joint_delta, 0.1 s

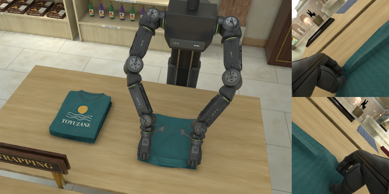R joints 66 15 -110 48 46 -32 70, 650 -126 818, 0 0 -100, 100 1 0, 31, tips 12 13 105, 17 57 105, 4 57 105, -11 56 103, -23 62 92. L joints 65 12 -109 47 42 -34 74, 646 105 815, 1 0 -100, -100 -1 -1, 0, tips 14 -37 101, 17 -49 104, 4 -48 104, -10 -47 103, -24 -48 92. Torso joints 834. Base. Camera 1426 0 2055, -69 -12 -71, -19 98 1

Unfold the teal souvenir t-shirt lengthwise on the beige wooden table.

R497496500490502505497490t500506500i500495500m500495500r500494500l500496500 L497495500488506505493500t503479488i499518493m500508497r500503500l501502500 B500500500
